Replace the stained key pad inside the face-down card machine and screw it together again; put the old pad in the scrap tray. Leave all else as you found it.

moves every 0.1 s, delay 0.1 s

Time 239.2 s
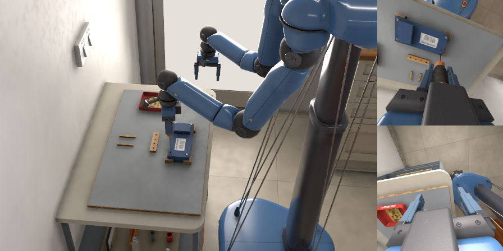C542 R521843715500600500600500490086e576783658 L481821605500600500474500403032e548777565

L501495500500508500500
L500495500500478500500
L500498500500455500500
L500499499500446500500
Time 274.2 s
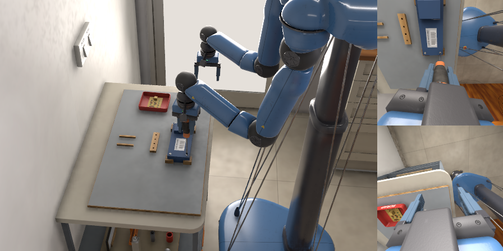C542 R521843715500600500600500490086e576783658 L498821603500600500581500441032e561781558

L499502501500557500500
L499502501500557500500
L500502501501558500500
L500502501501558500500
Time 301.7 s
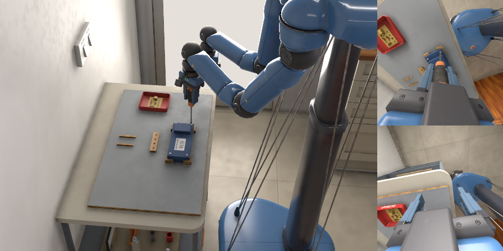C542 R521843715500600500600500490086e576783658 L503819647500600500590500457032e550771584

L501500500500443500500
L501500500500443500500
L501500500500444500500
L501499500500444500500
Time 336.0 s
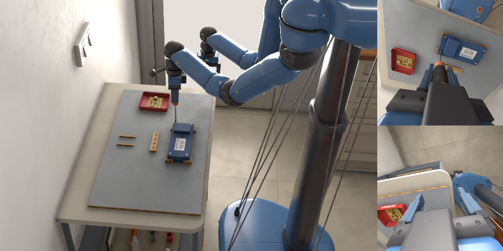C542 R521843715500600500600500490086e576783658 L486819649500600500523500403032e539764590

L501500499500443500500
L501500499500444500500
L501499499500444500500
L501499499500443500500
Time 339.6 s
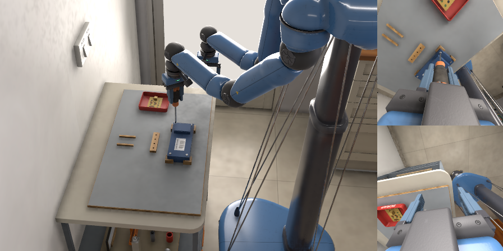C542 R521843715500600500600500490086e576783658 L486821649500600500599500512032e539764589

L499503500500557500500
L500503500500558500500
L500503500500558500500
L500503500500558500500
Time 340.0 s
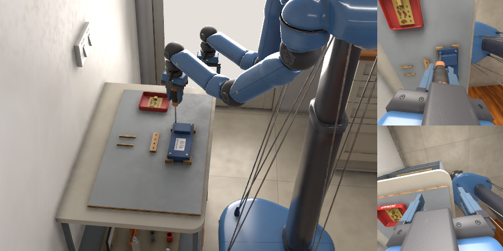C542 R521843715500600500600500490086e576783658 L486821649500600500574500432032e539763590

L500503500500558500500
L500503500500557500500
L500503500500557500500
L500503500500558500500
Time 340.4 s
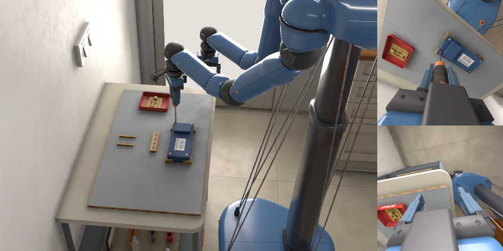C542 R521843715500600500600500490086e576783658 L486821650500600500507500400032e539763590

L500503501500558500500
L500502500500554500500
L500499500500533500500
L500495500500508500500
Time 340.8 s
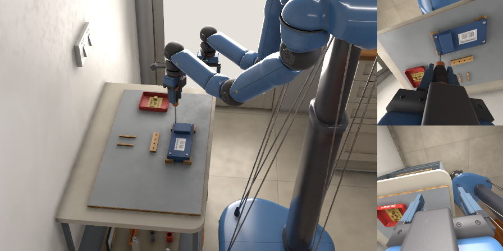C542 R521843715500600500600500490086e576783658 L486821650500600500440500420032e539763590

L500495500500479500500
L500497499500455500500
L500499498500445500500
L500500498500444500500
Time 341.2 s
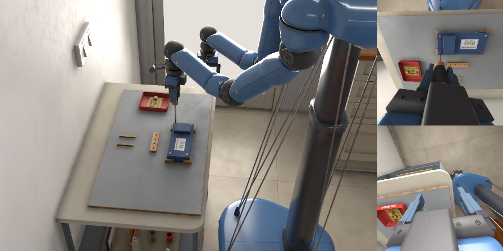C542 R521843715500600500600500490086e576783658 L486820650500600500502500400032e539763590

L501500499500444500500
L501499499500444500500
L501500499500443500500
L500500499500443500500
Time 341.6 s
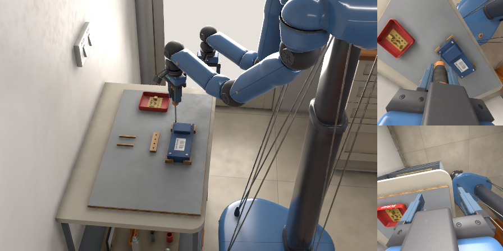C542 R521843715500600500600500490086e576783658 L486820649500600500571500429032e539764589

L500499499500444500500
L501499500500444500500
L501500500500443500500
L501500500500443500500
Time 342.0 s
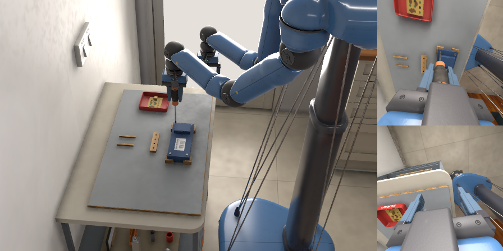C542 R521843715500600500600500490086e576783658 L486820649500600500598500519032e540764589

L501499500500444500500
L502499500500444500500
L501499500500443500500
L501499501501443500500
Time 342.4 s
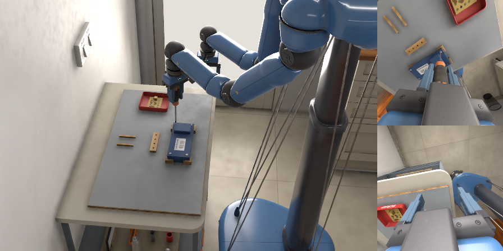C542 R521843715500600500600500490086e576783658 L487819649500600500549500587032e540764589

L501499501501444500500
L501500501500444500500
L500500501500443500500
L500499501500443500500
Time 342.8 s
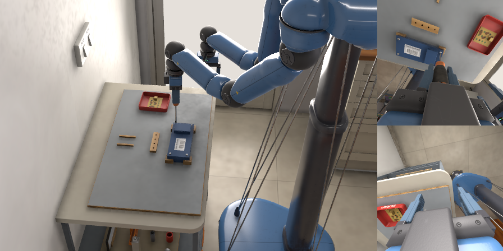C542 R521843715500600500600500490086e576783658 L487820650500600500475500597032e540764589

L500499501500444500500
L500500501500448500500
L500504500500467500500
L500507500
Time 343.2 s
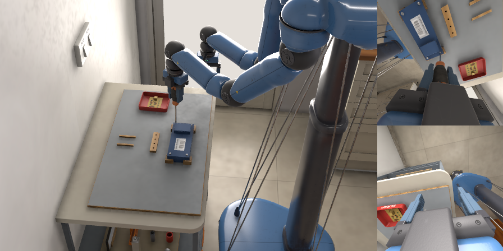C542 R521843715500600500600500490086e576783658 L487820650500600500418500557032e540764590

hold
hold
hold
L500503499500524500500
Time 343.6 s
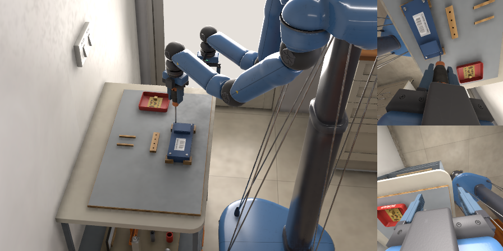C542 R521843715500600500600500490086e576783658 L487821650500600500420500560032e539763590

L501503499500548500500
L501503498500557500500
L500503498500558500500
L500503498500557500500
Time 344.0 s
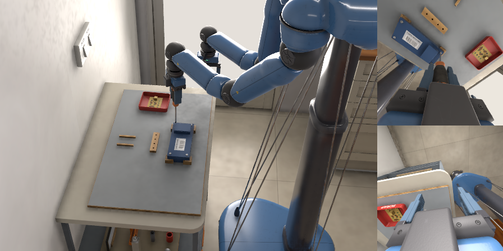C542 R521843715500600500600500490086e576783658 L487821650500600500492500600032e540764590

L500503499500558500500
L500503499500558500500
L499503499500557500500
L499503499500557500500
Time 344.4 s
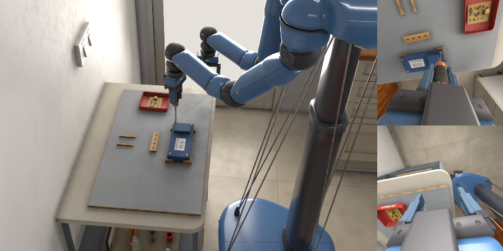C542 R521843715500600500600500490086e576783658 L487821649500600500563500578032e540764589

L499503499500558500500
L499503499500558500500
L499503500500558500500
L499503500500557500500
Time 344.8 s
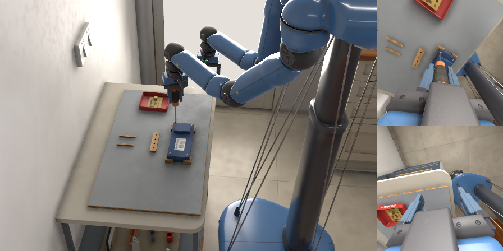C542 R521843715500600500600500490086e576783658 L486821649500600500600500491032e539764589

L500503500500557500500
L500503500500558500500
L500503500500558500500
L500503500500558500500
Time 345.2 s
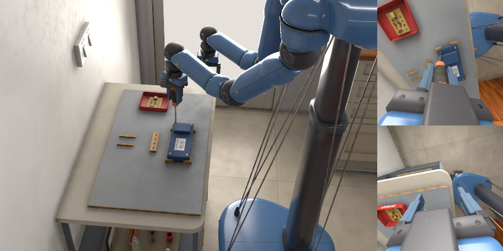C542 R521843715500600500600500490086e576783658 L486821649500600500566500425032e539763590

L500503500500558500500
L500503500500558500500
L500503500500557500500
L500503501500557500500
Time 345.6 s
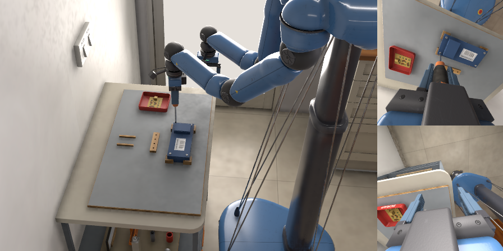C542 R521843715500600500600500490086e576783658 L486821650500600500485500401032e539763590

L501502500500554500500
L501499500500534500500
L500495500500508500500
L500495499500478500500
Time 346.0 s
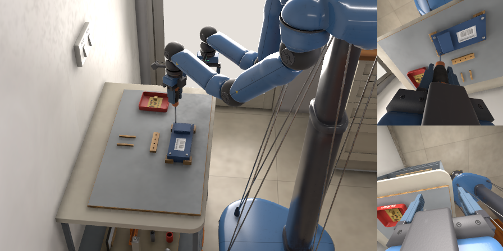C542 R521843716500600500600500490086e576783658 L486820650500600500440500420032e539763590

L500497499500455500500
L500499499500446500500
L500499499500444500500
L500500499500443500500
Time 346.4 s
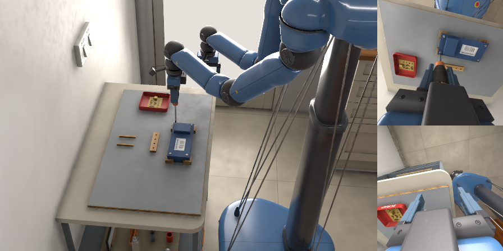C542 R521843715500600500600500490086e576783658 L486820650500600500513500401032e539763590

L500500499500444500500
L501500499500444500500
L501500498500443500500
L501499499500443500500
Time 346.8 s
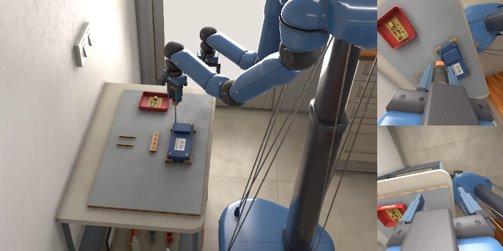C542 R521843715500600500600500490086e576783658 L486820649500600500589500455032e539764589

L501499499500443500500
L501499500500444500500
L501500500500444500500
L501499501500443500500
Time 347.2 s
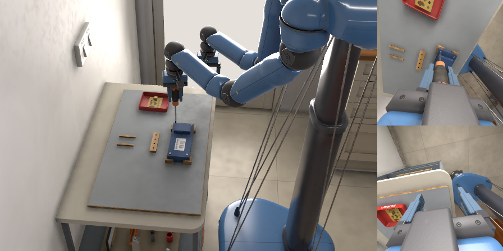C542 R521843715500600500600500490086e576783658 L487820649500600500592500539032e540764589

L501499500500443500500
L501499500500443500500
L501500500501443500500
L501500501501444500500
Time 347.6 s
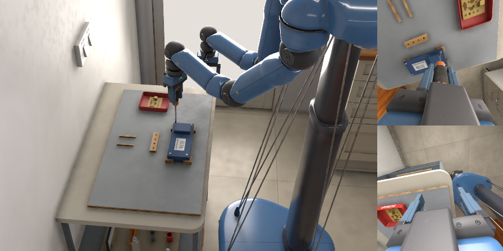C542 R521843715500600500600500490086e576783658 L487820649500600500529500596032e540764589

L500500501500444500500
L500499501500443500500
L500499501500444500500
L500500501500444500500
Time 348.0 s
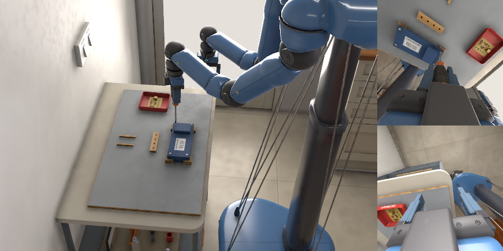C542 R521843715500600500600500490086e576783658 L487820650500600500446500584032e540764589

L500500501500447500500
L500503500500467500500
L500506500
L501505500
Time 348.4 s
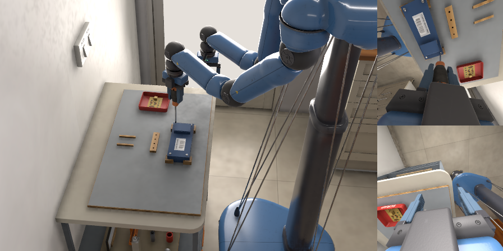C542 R521843715500600500600500490086e576783658 L487821650500600500417500556032e540764590

L501502500500500500500
hold
hold
L500503499500524500500
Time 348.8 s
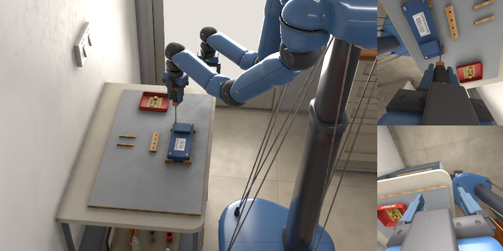C542 R521843715500600500600500490086e576783658 L487821650500600500420500560032e540764590

L501503499500548500500
L501503499500555500500
L500503499500556500500
L500503498500557500500
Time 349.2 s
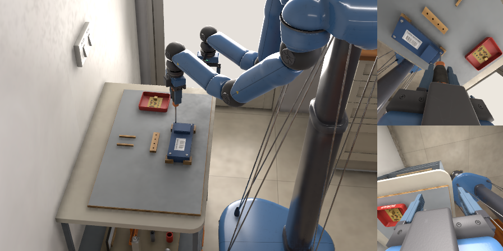C542 R521843715500600500600500490086e576783658 L487821650500600500480500598032e540764590

L500503498500557500500
L500503499500556500500
L500503499500556500500
L499503499500557500500
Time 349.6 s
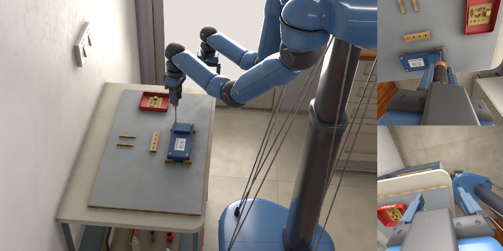C542 R521843715500600500600500490086e576783658 L487821649500600500560500580032e540764589

L499503499500557500500
L499503499500557500500
L499503500500557500500
L499503500500556500500
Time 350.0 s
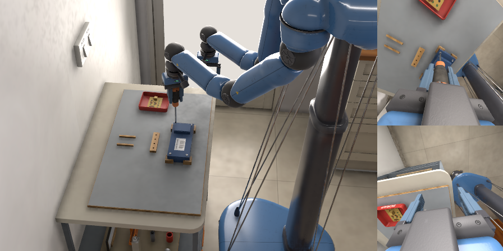C542 R521843715500600500600500490086e576783658 L486821649500600500600500496032e539764589

L500503500500556500500
L500503500500557500500
L500503500500557500500
L500503500500556500500
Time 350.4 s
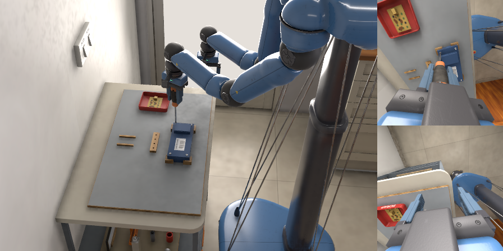C542 R521843715500600500600500490086e576783658 L486821649500600500563500422032e539763590

L500502500500552500500
L500499500500533500500
L500495500500508500500
L500495499500479500500
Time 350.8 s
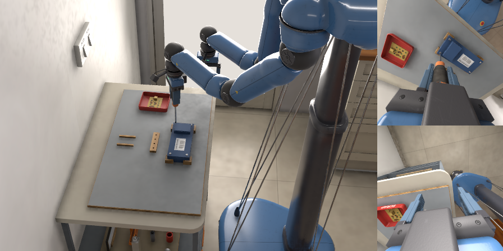C542 R521843716500600500600500490086e576783658 L486820650500600500530500405032e539764590

L501497499500455500500
L501499498500445500500
L501499499500444500500
L501500499500444500500
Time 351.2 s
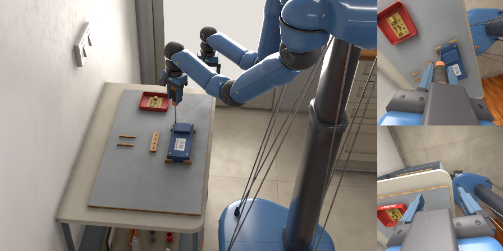C542 R521843715500600500600500490086e576783658 L486820649500600500588500452032e539764589

L501500500500444500500
L501500500500444500500
L501499500500443500500
L501499500500443500500
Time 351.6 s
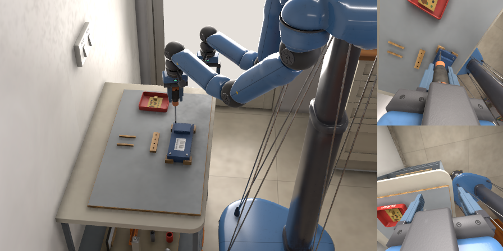C542 R521843715500600500600500490086e576783658 L487820649500600500593500536032e540764589

L501499501501444500500
L501499501501444500500
L501500501500443500500
L500500501500443500500
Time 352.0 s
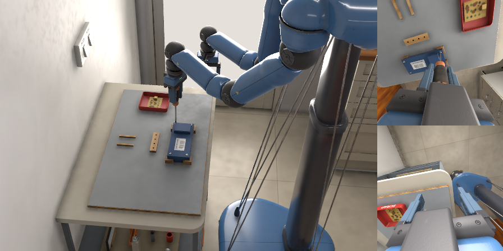C542 R521843715500600500600500490086e576783658 L487820649500600500532500595032e540764589

L500499501500444500500
L500499500500444500500
L500500501500443500500
L500500501500443500500
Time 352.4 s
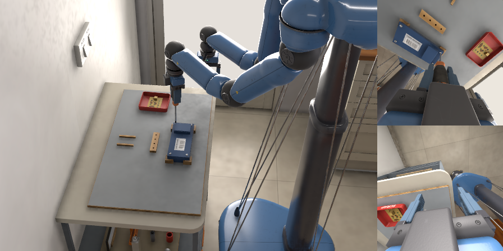C542 R521843715500600500600500490086e576783658 L487820650500600500449500586032e540764590

L500499500500444500500
L500499500500444500500
L500500500500443500500
L499500500500443500500
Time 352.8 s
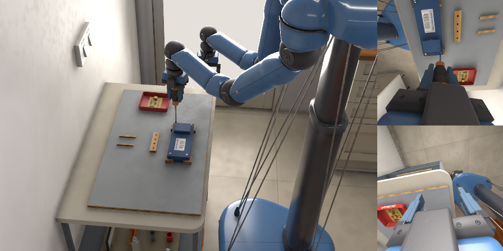C542 R521843715500600500600500490086e576783658 L487820650500600500401500516032e539763590

L499500500500447500500
L500503500500468501500
L500506500500489501500
L500505500
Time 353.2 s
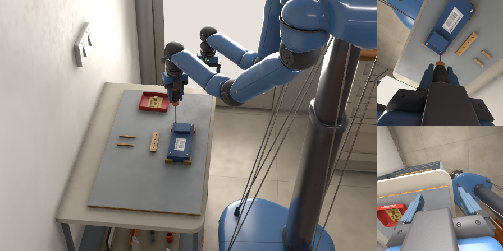C542 R521843715500600500600500490086e576783658 L486821650500600500406500466032e539763590

hold
hold
hold
L500503500500520500500
L501504499500539500500
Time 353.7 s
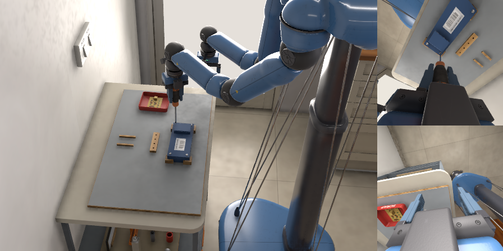C542 R521843715500600500600500490086e576783658 L486821650500600500405500469032e539763590

L501504499500546500500
L501504499500547500500
L501504499500547500500
L501504499500547500500
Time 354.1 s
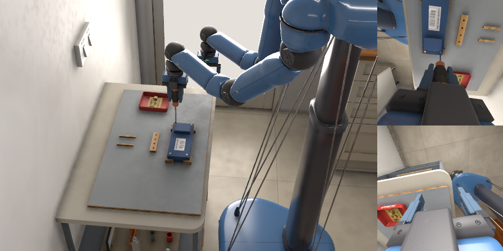C542 R521843715500600500600500490086e576783658 L487821650500600500410500543032e539764590

L501504499500548500500
L500504499500545500500
L500504499500529500500
L500504499500512500500
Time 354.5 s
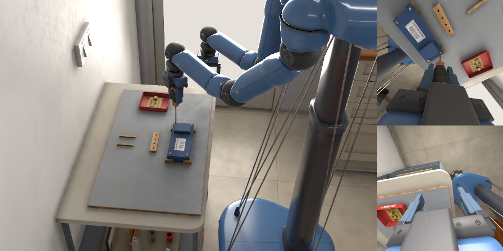C542 R521843715500600500600500490086e576783658 L487821650500600500445500584032e540764590

hold
hold
L500503500500498500500
L500501500500494500500
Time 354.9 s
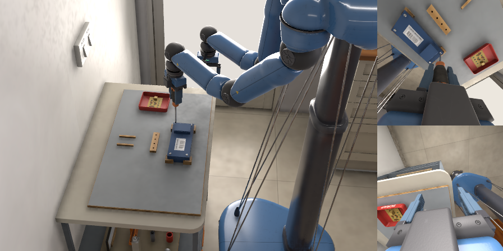C542 R521843715500600500600500490086e576783658 L487821650500600500447500585032e540764590

L501497500500495500500
L500491500
L499483500501502500500
L497479500502506500500
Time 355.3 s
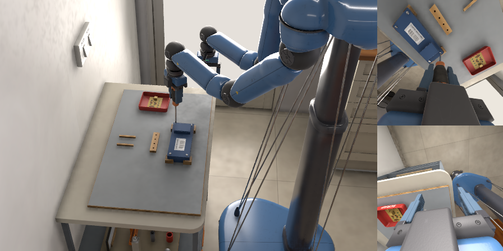C542 R521843716500600500600500490086e576783658 L487819650500600500443500582032e540764589

L494485500505515500500
L489494501508524501500
L487499501510527501500
L487499502510528501500
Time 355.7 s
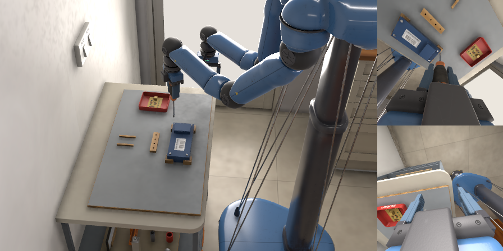C542 R521843715500600500600500490086e576783658 L483814650501600510468491594032e538764587

L488499502510528501500
R499499499500500500470 L488499501510527501500
R493497494498500501500 L488500501510527504500
R485494487495500501500 L488501501510527506500
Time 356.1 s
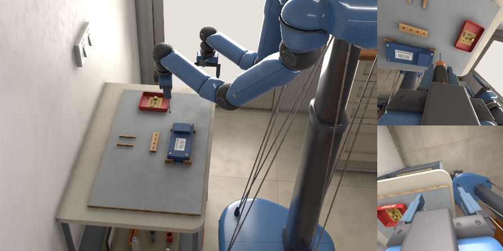C542 R520842714499600499600500490086e576783658 L477813651506596525515474595032e534763584

R473489477491500501500 L487502501511526508500
R463485469488500501500 L486501501512526509500
R459483466486500501500 L487502500512526510500
R458482465485500501500 L487502501512525510500
